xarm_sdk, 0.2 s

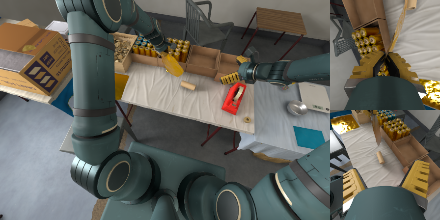R 576 -135 283, 45 69 -57, 89 -41 22, 87. L 692 189 221, 46 -22 -86, -78 38 -51, 0. Camera 72 17 742, 45 13 -89, 28 -96 0
right.set_servo_cartesian([576.3, -134.5, 283.1, 159.1, -52.8, 82.3])
right.set_gripper_position(848)
left.set_servo_cartesian([692.0, 189.4, 221.0, -149.6, 0.0, -115.9])
left.set_gripper_position(0)

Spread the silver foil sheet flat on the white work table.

right.set_servo_cartesian([575.8, -134.2, 283.5, 159.1, -52.7, 82.3])
left.set_servo_cartesian([650.9, 205.7, 209.0, -146.8, -0.1, -115.9])
